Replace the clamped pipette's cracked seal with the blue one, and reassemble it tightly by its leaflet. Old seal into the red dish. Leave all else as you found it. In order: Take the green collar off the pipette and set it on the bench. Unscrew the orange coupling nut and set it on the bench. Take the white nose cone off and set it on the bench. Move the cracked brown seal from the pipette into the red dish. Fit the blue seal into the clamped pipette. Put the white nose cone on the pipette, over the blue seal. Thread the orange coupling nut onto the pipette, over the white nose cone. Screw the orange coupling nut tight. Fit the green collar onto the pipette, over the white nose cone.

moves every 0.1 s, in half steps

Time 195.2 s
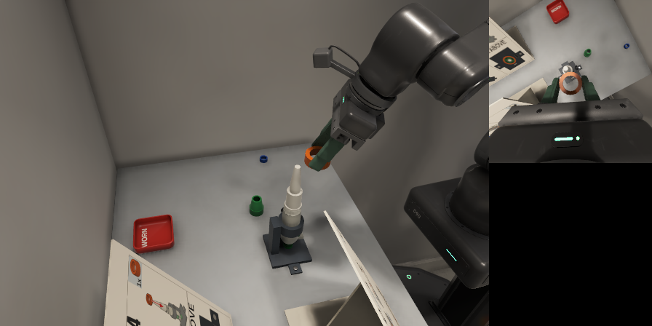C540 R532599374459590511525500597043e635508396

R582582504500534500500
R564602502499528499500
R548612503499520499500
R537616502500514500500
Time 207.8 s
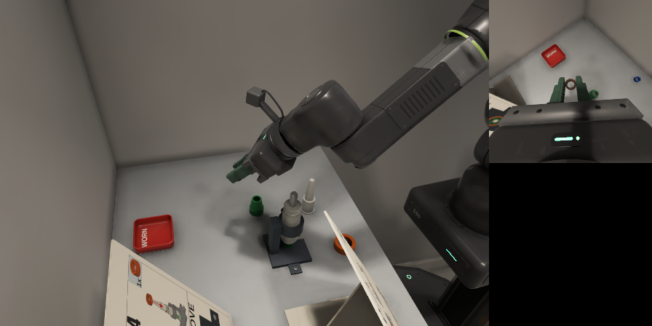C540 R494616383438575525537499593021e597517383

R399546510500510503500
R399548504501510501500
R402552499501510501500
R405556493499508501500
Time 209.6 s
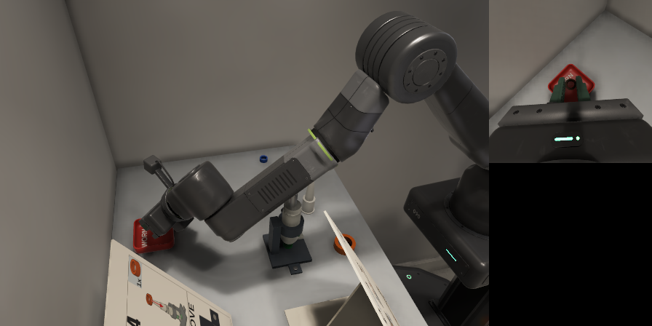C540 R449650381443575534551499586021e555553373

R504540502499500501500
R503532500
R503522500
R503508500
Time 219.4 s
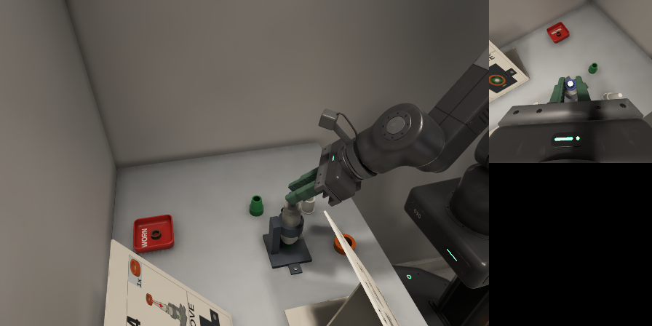C540 R521621373434572519527500596021e614511386

R501534501
R501532501
hold
hold
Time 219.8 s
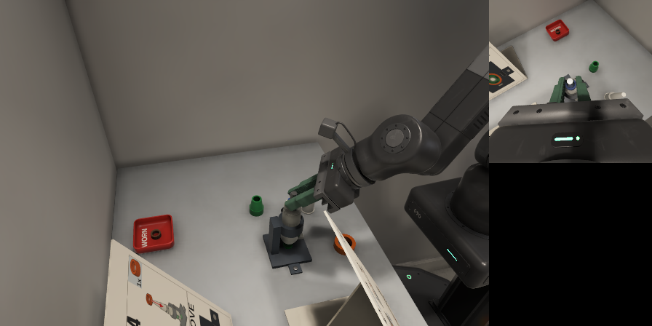C540 R521624373433572519527500596021e611512385

R501510501
R501502501
hold
R501500501
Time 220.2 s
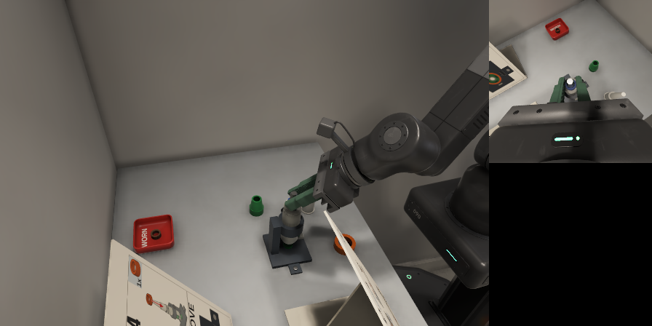C540 R521624373434573519527500596021e612512385

hold
hold
R501500501500500500524
hold
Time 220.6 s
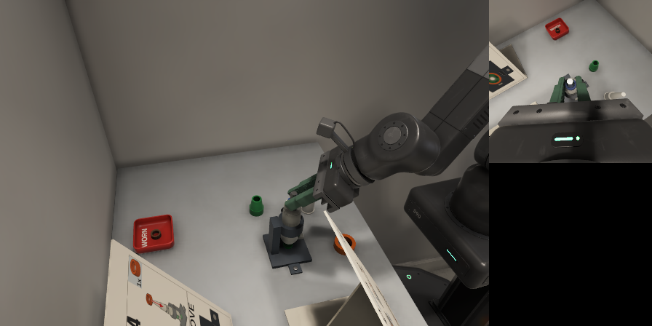C540 R521624373434573519527500596021e612512385

hold
hold
hold
hold
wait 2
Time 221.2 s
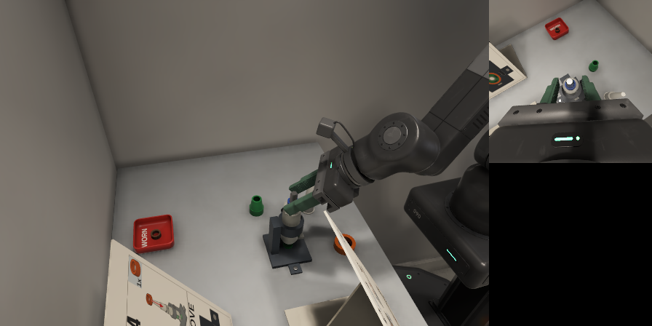C540 R521625373434573519527500596045e612512385

R508478500
R521458503500502500500
R541448519500506500500
R556452538500510500500
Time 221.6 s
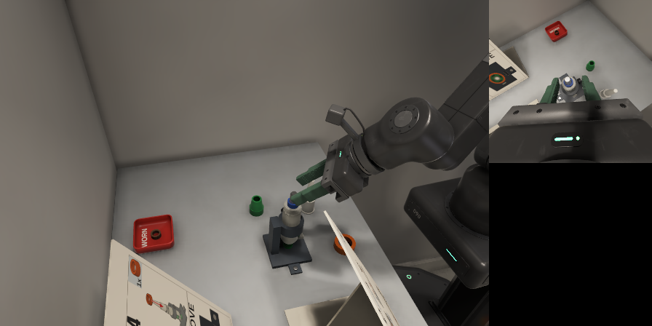C540 R524619374434573520528500596045e621509389

R559482563500516500500
R552520582499520499511
R532550587499520499500
R514562579500518497500
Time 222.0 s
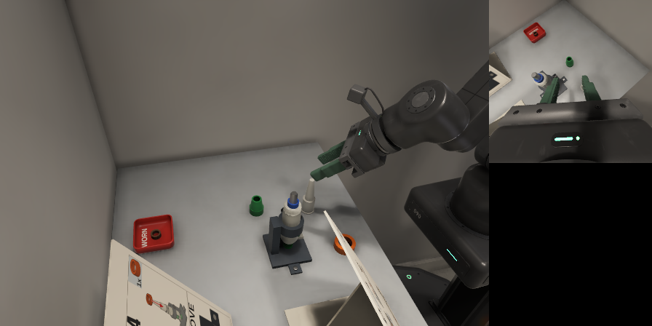C540 R536619391438573528541501591045e628508394

R502564562500516497500
R498556545499512499500
R496542528500506500500
R496530514
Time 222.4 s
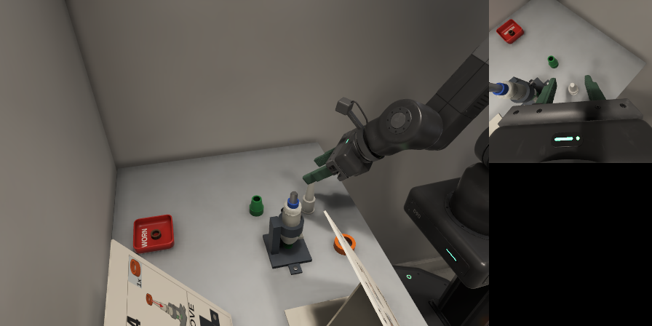C540 R536631402442574533549500587056e615510394

R498516504500502500500
hold
hold
hold
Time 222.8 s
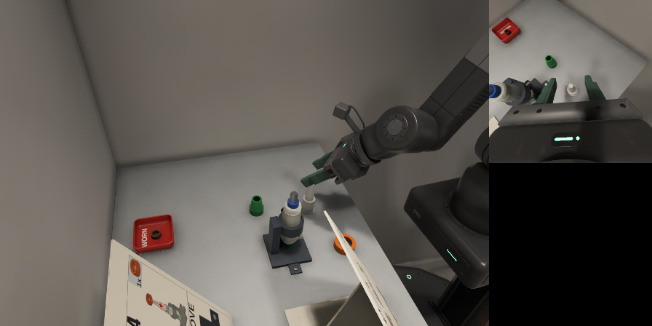C540 R535634402442574534550500586056e612511394

hold
R501518501
R501538499
R500554500
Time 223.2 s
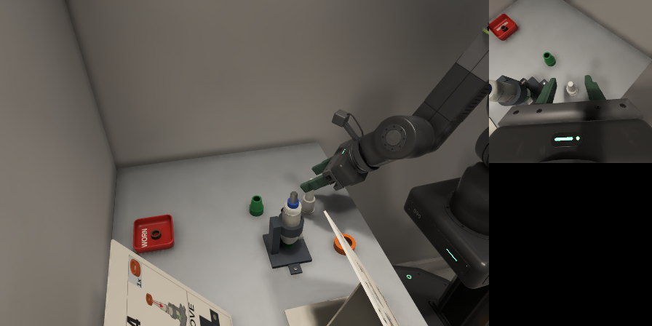C540 R535639402442574534550500586056e607513394

R500562500
R501560499
R501552499
R503540500
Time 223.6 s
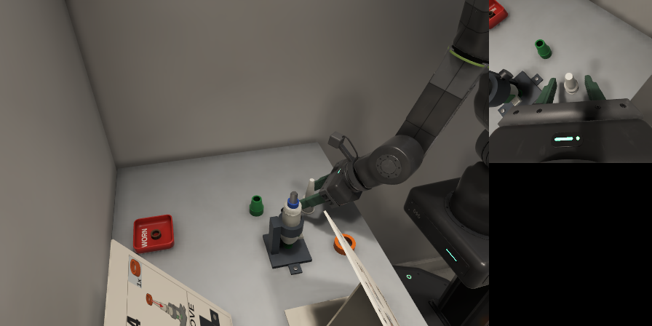C540 R535652402442574534550500586056e590519395

R501528501
R500520500
R501516499
hold
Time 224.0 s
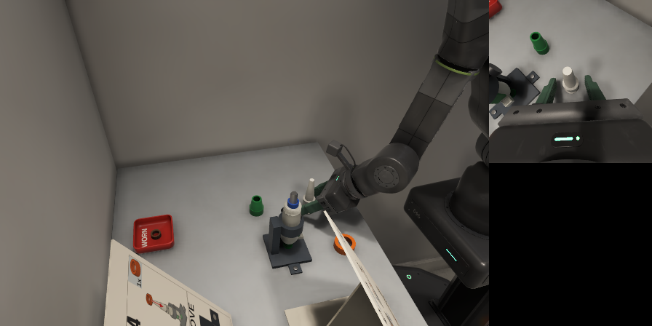C540 R535656402442574534550500586056e583523395

hold
hold
R501500501500500500460
R501500501500500500460
R500500500500500500460
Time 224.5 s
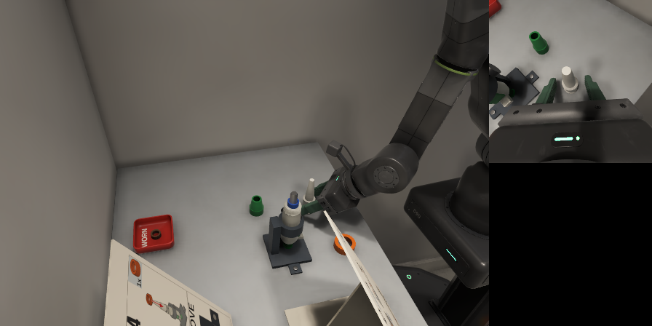C540 R535656402442574534550500586056e583524396

R501498499
R501498499500500500460
hold
hold
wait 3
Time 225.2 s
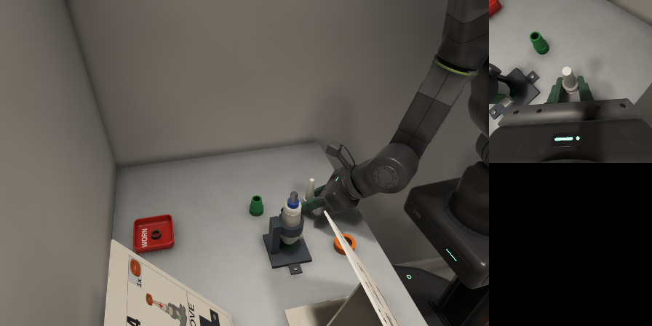C540 R535656402442574534550500586028e583523395

R503478500
R501452499
R500424494501498501500
R496404490501496501500
